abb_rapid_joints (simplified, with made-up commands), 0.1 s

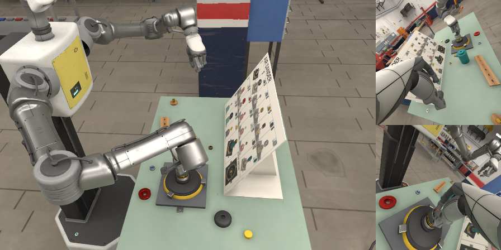R joints 63 66 -62 97 129 -76 -81, 568 -253 112, -4 11 -99, -43 89 12, 0, tips 18 43 122, 20 57 124, 7 49 68, -11 46 61. L joints 43 60 -21 126 83 -82 5, 572 218 234, 0 0 -100, -54 84 0, 14, tips 16 -29 122, 18 -72 124, 7 -47 80, -11 -43 72. Torso joints 776. Base. Camera 729 -917 910, -13 74 -66, 99 14 -4
T_ROB_R: MoveAbsJ [62.6,66.3,-61.7,96.6,128.8,-75.6,-80.5], v10, fine, tool0;
T_ROB_R: g_MoveTo 0.0;
T_ROB_R: Set_thumb [18.4,42.9,121.7];
T_ROB_R: Set_index [20.3,57.4,123.7];
T_ROB_R: Set_middle [7.2,48.6,67.8];
T_ROB_R: Set_ring [-10.7,46.2,60.6];
T_ROB_L: MoveAbsJ [43.4,59.6,-21.3,125.6,83.0,-81.6,5.3], v10, fine, tool0;
T_ROB_L: g_MoveTo 14.3;
T_ROB_L: Set_thumb [16.1,-29.1,122.3];
T_ROB_L: Set_index [18.0,-72.2,123.9];
T_ROB_L: Set_middle [6.6,-47.0,80.3];
T_ROB_L: Set_ring [-10.9,-43.5,71.7];
Set_torso [775.6];
Set_base [0.0,0.0,0.0];

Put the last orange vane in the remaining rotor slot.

T_ROB_R: MoveAbsJ [62.4,66.2,-61.8,96.5,128.6,-75.5,-80.7], v30, fine, tool0;
T_ROB_R: Set_thumb [20.4,49.9,119.7];
T_ROB_R: Set_index [21.2,50.1,120.1];
T_ROB_R: Set_middle [7.2,48.6,67.7];
T_ROB_R: Set_ring [-10.6,45.9,60.5];
T_ROB_L: g_MoveTo 14.0;
T_ROB_L: Set_thumb [16.1,-29.6,121.9];
T_ROB_L: Set_index [18.0,-71.8,123.7];
T_ROB_L: Set_middle [6.6,-47.0,80.5];
T_ROB_L: Set_ring [-10.9,-43.5,71.8];
Set_base [0.1,0.0,0.0];
